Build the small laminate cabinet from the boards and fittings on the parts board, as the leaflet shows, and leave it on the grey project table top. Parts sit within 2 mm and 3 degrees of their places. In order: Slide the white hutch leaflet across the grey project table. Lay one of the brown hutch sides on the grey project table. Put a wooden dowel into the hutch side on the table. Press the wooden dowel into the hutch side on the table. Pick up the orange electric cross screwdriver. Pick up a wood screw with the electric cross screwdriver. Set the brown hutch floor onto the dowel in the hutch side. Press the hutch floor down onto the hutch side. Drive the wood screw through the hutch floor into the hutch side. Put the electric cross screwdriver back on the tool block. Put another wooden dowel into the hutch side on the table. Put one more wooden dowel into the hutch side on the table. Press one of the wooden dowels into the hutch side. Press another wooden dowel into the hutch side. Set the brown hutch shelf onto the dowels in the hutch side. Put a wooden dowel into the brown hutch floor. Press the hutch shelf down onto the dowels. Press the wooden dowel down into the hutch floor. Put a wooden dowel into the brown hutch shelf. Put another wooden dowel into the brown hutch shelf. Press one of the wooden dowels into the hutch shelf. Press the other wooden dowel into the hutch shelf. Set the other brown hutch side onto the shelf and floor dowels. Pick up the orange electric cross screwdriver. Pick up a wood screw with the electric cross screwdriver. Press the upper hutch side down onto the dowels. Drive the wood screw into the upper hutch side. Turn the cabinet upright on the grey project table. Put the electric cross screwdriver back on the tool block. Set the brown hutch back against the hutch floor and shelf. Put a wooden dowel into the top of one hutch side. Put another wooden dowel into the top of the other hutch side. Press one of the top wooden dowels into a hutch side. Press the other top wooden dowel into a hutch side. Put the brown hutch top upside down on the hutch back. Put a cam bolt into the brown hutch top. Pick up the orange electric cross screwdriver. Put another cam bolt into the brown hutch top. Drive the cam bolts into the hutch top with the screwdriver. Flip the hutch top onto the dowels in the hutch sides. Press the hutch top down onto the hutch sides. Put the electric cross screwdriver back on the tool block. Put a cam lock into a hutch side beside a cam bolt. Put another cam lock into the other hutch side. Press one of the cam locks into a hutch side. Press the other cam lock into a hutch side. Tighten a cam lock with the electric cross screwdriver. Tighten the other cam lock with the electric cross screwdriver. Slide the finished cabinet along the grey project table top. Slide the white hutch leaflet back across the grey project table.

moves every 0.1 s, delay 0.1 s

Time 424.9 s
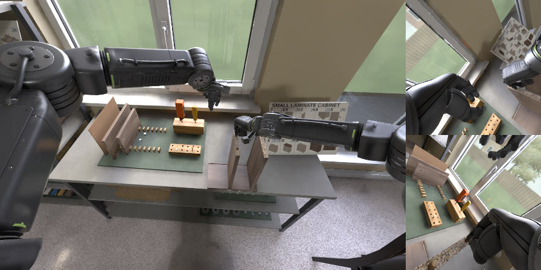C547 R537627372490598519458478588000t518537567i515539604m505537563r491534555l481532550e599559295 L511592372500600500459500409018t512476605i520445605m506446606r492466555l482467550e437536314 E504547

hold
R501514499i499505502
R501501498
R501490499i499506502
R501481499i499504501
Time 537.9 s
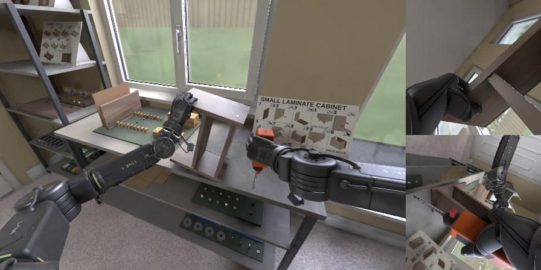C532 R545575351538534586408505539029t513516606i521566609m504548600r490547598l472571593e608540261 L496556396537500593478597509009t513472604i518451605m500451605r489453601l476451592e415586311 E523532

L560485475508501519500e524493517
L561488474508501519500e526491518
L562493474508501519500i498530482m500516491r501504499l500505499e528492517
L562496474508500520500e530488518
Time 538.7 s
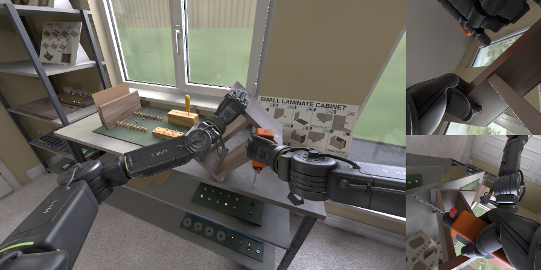C532 R545575351538534586408505539029t513516606i521566609m504548600r490547598l472571593e607540261 L535551380537499593439575525009t513472604i518451605m501450605r489453602l476450592e431580322 E523532

L555515476507500518500l501507498
L539513482505500514500
hold
L506503495
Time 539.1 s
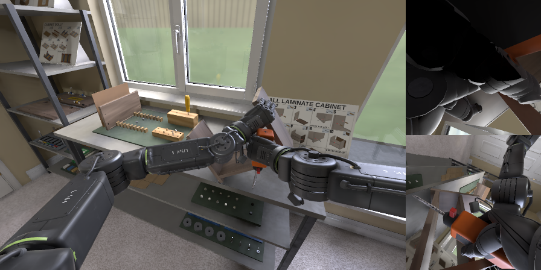C532 R545575351538534586408505539029t513516606i521566609m504548600r490547598l473569594e607540261 L551555374538499592426559531009t513472604i518451605m502450605r489453602l476451593e442575326 E523532

Ri499486499
hold
Ri499485499
Ri499484499
R502499495
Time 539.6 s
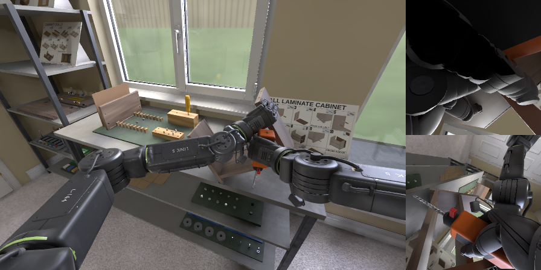C532 R545575351538534586408503539029t514516606i521566609m504547600r490546598l473568594e608541261 L552556373540500592425558533009t513472604i518451605m502450605r489454602l476451592e443573326 E523532

R511500487t496525496
R522499477499502499500
R533495470499505499500i499486499
R539490467499509499500
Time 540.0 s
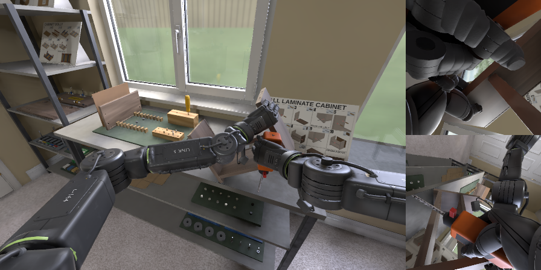C532 R549575347538534586408504539028t513516606i521566609m504548600r490547598l472570593e610541257 L552556373539500592425558532009t513472604i518451605m502450605r489453602l476451592e443574326 E523532

R542486465499511500500i499485499e521490460
R544484465499513500500t498525496i499484499
R544482464500513500500
R545482465500514499500
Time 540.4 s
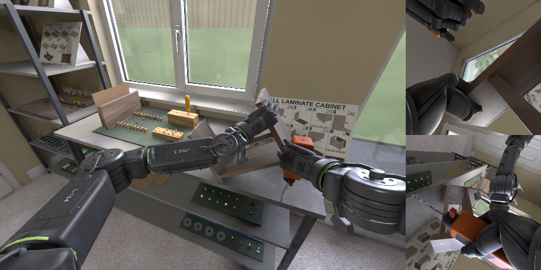C532 R564571335548535580413504550028t513516606i521566609m504548600r490547598l472570593e618539244 L552556373538500592425558531009t513472604i518451605m502450605r489453602l476451592e444574326 E523532

R545482465500514499500 Lt507455466i498530482r501504499l502507498
R545482465499514500500
R545482464499514500500
R545482464499514500500e509504451
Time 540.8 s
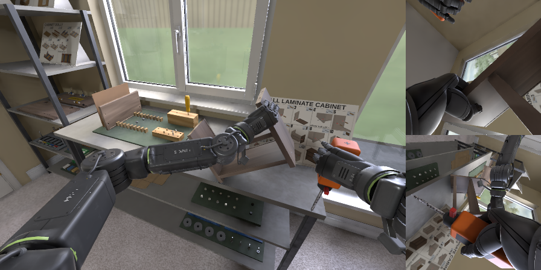C532 R579566324560534572422505562028t513516606i522566609m504548600r490547598l472570593e624539228 L552556373538500592425558531009t513472604i518451605m502450605r489453602l476451593e444574326 E523532

R545482465500514500500e506506452
R537485471500512500500
R522490482
hold
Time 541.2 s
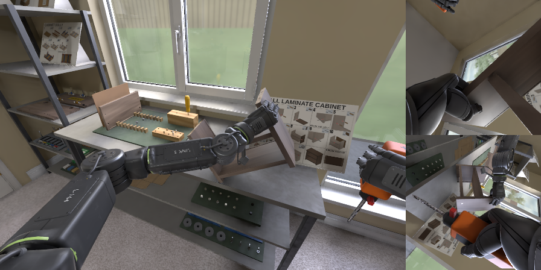C532 R594561313569535563431504573028t513516606i522566609m504548600r490547598l472570593e626541212 L552556373538500592425558531009t513472604i518451605m502450605r489453602l476451593e443574326 E523532

R501497498
R499498499
hold
L499500499
L504503496501498500500
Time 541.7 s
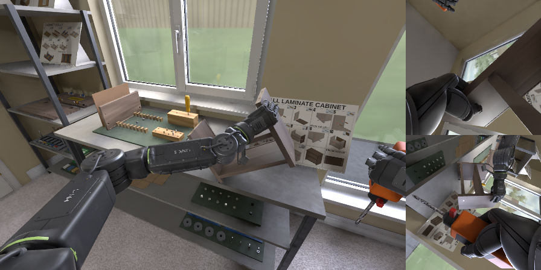C532 R595560311571535562433505574028t513516606i522566609m504548600r490547598l472570593e626542210 L552556373538500592425558531009t513472604i518451605m502450605r489453602l476451593e444574326 E523532

L511506493502497502500
L517510491502497504500
L523513489503498507500
L527516488504499509500e525494503
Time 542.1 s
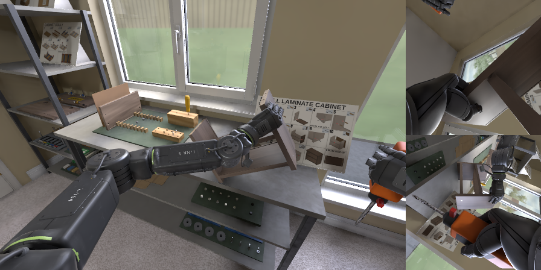C532 R595560311571535562433505574028t513516606i522566609m504548600r490547598l472570593e626542210 L556558371536499593422555531009t513472604i518451605m502450605r489453602l476451593e447574327 E523532

L531520486505500511500
L534524485505500513500
L536528484506500514500
L537531484506500515500
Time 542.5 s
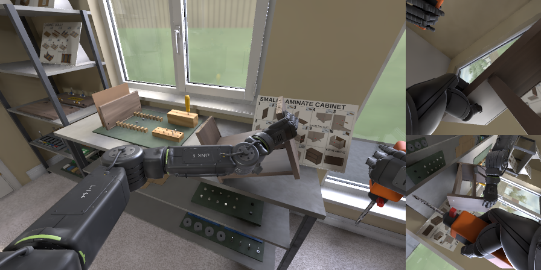C532 R595560312571535562433505574028t513516606i522566609m504548600r490547598l472570593e626541210 L566563367536498593416543533009t513472604i518451605m502450605r489453602l476450593e455572328 E523532

L536533485506500515500
L533533486506499515500e536496495
L529533487505499514500
L524529489505500512500
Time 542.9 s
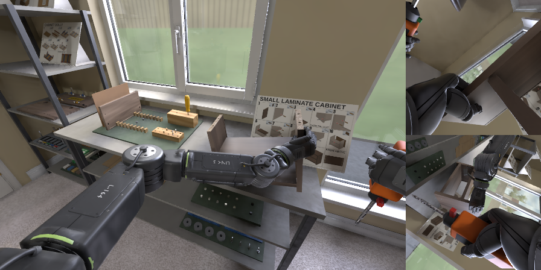C532 R595560312571535562433505574028t513516606i522566609m504548600r490547598l472570593e626541210 L579574362536498593410524536009t513472604i518451605m502450605r489453602l476450593e467571327 E523532

L519526491504500510500t506455466i499530482l501508497
L515521493503500508500
L512518494503500507500
L509514496502500505500
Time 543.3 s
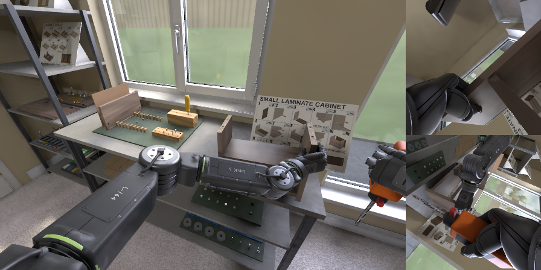C532 R595560311571535562433505574028t513516606i522566609m504548600r490547598l472570593e626541210 L587584358536498593407509536009t512473604i517451605m502451605r489453602l476451592e476571324 E523532

L507511496502500504500
L504508498
L503506498501500501500
L502505498500500501500
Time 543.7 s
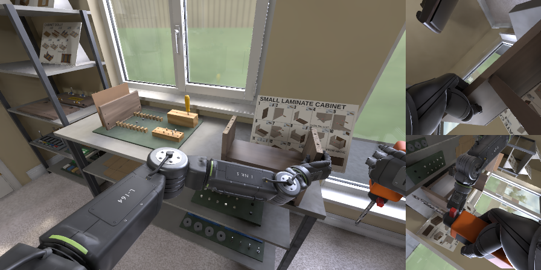C532 R595560311571535562433505574028t513516606i522566609m504548600r490547598l472570593e626541210 L591589357536498593407501536009t512473604i517452605m502451605r489454602l476451592e480571323 E523532

L502506498500500501500
hold
hold
L499504500500500499500i500528483r501503499l503506498
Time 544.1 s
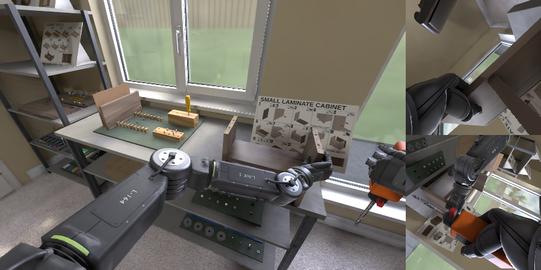C532 R595560312571534562433505574028t513516606i522566609m504548600r490547598l472570593e627542210 L592590357536497593407500536009t512474604i517452605m502452605r489454602l475452592e482571323 E523532

L495502502501499498500
L489501505
L483500509501499498500e487499505
L477499513e481500506
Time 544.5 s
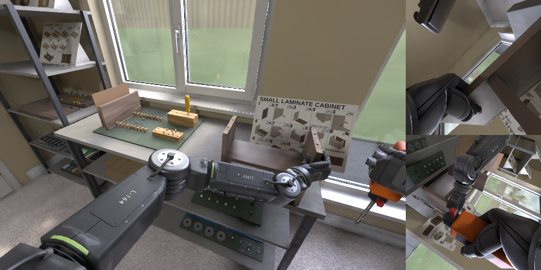C532 R595560312571535562433505574028t513516606i522566609m504548600r490547598l472570593e626542210 L590590357536496593407501536009t512473604i517451605m502451605r488454603l475451592e480572323 E523532

L471499517e478499507
L470500518
L470500518
L471500517500499499500
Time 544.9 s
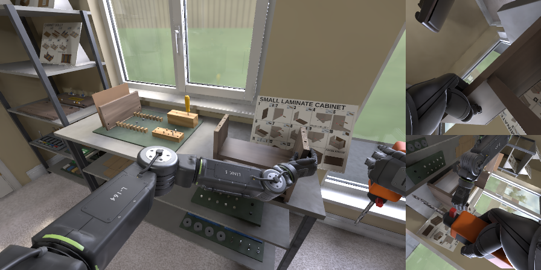C532 R595560312571535562433505574028t513516606i522566609m504548600r490547598l472570593e626541210 L582590362535496593406501535009t512473604i517452605m502451605r489454602l475451592e473571325 E523532

L472500517
L473500517
L476500515
L481500512
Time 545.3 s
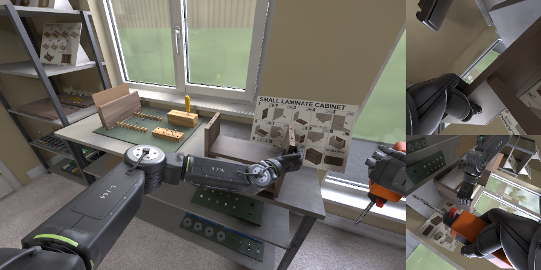C532 R595560312571535562433505574028t513516606i522566609m504548600r490547598l472570593e626542210 L574590367535496594406501535009t512473604i517452605m502451605r489454602l475451592e465572327 E523532

L486500508
L490500506
hold
hold
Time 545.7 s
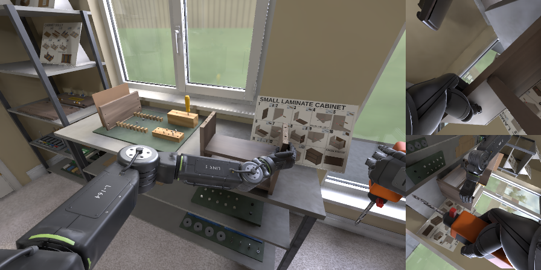C532 R595560312571535562433505574028t513516606i522566609m504548600r490547598l472570593e626542210 L571590370535496594406501535009t512473604i517452605m502451605r489454602l475451592e461572327 E523532

hold
L490500505501499498500e494501500
L484501508
L477501513501499498500r501505498
L474501515501499498500
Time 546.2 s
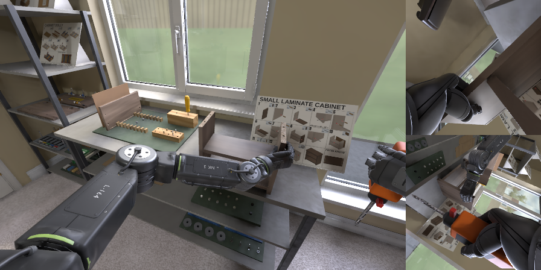C532 R595560312571535562433505574028t513516606i522566609m504548600r490547598l472570593e626542210 L569590371534495594406501534009t512473604i517452605m502451605r489454603l475451592e460572328 E523532

L472500516
L471500517
L471500517
L471500517
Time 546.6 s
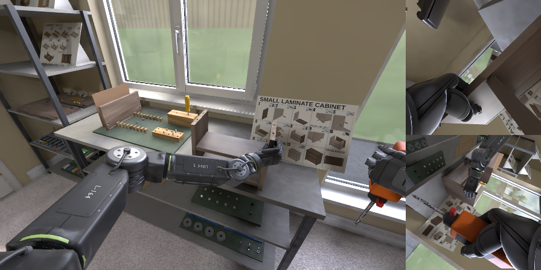C532 R595560312571535562433505574028t513516606i522566609m504548600r490547598l472570593e626542210 L561590375534494594406501534009t512473604i517452605m502451605r488454602l475451592e453573328 E523532

L471500517e479502498
L472500517
L474500515
L477500513
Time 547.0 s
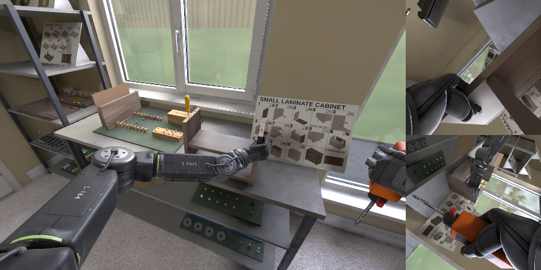C532 R595560312571535562433505574028t513516606i522566609m504548600r490547598l472570593e626542210 L553590380534494594406501534009t512473604i517452605m502451605r488454602l475451592e446573327 E523532

L482500510
L485500508
L490500505
hold
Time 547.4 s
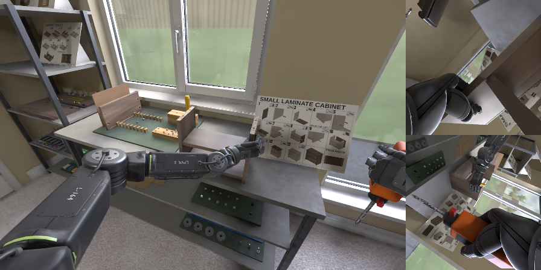C532 R595560312571535562433505574028t513516606i522566609m504548600r490547598l472570593e626542210 L548590384534494594406501534009t512473604i517452605m502451605r488454602l475451592e442573326 E523532

L495500502
hold
hold
L498500500t504462478i500522489m502514493r501504499l502505498
L500501498t501485495i500508497m501505498r500501500l501502499
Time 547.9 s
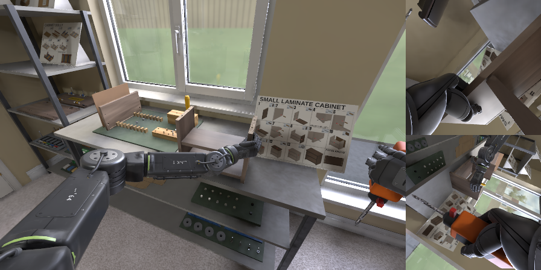C532 R595560312571535562433505574028t513516606i522566609m504548600r490547598l472570593e626542210 L547590384534494594406501534009t512473604i517452605m502451605r488454602l475451592e441574326 E523532

Lt500501500i500499500m501500500r500499500l500499500
L500500498t500501500m501499500l500498500
Lt500501500i500498500m500498500r500498499l500498500
L498500496t500501500i500498500m500498500r500498499l500498500
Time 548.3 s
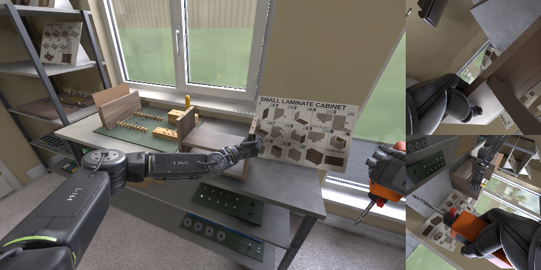C532 R595560311571535562433505574028t513516606i522566609m504548600r490547598l472570593e627542210 L547590384533494594406502534014t511476604i517450605m501449605r488452603l475450592e442574326 E523532

L492500481t501504500i500495500m500495500r501494499l500493500
L486499464t501509500i500490500m501490500r500487499l500489500
L482498455t501511500i501487500m501487500r502487500l500486500e475492496
L483498457t501507500m502491500r501488500e479493496
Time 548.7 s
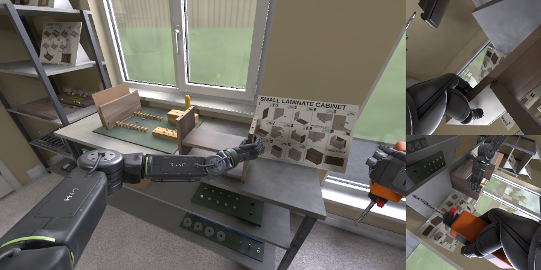C532 R595560311571535562433505574028t513516606i522566609m504548600r490547598l472570593e626542209 L546590379533494594406502534024t512480604i517444605m501444605r488445602l476442592e439573325 E523532

L486499467r501494500l501494499e485494497
L490499476l501498499e489499497
L494500485e494501498
Le497501499
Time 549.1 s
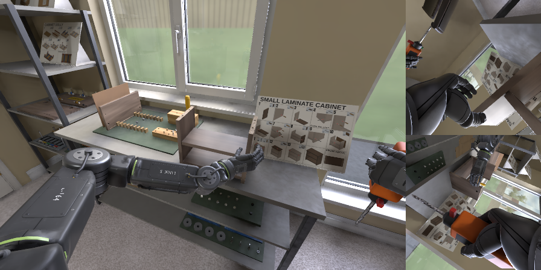C532 R595560311571535562433505574028t513516606i522566609m504548600r490547598l472570593e627542210 L541590367533494594406502533040t513487604i518435605m503435605r489434602l476432592e433571324 E523532

L498499496
hold
hold
hold
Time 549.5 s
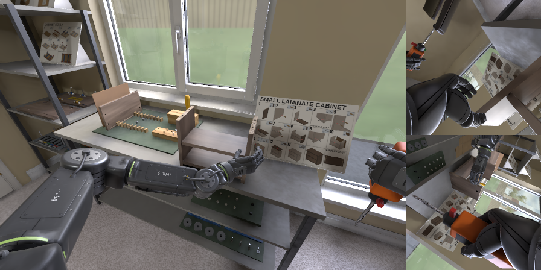C532 R595560311571535562433505574028t513516606i522566609m504548600r490547598l472570593e627542210 L540590365533494594406502534040t513488604i518435605m503435605r489434602l477432591e432572324 E523532

hold
hold
L498499500
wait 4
L499500498
L501501496498501499500
L504504491495502496500
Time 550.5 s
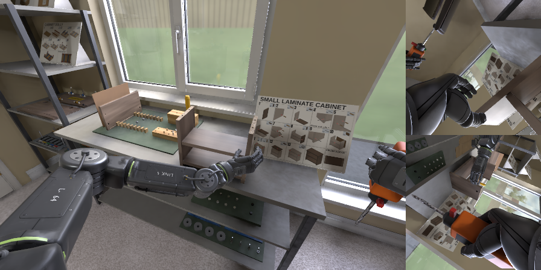C532 R595560311571535562433505574028t513516606i522566609m504548600r490547598l472570593e627542210 L540590365533494594406502534040t513488604i518435605m503435605r489434602l477432591e431572324 E523532

L508506484491503493500e503518497
L511509477486504490500e503528494
L512511470482505487500e503537490
L512511467478505484500e502542486
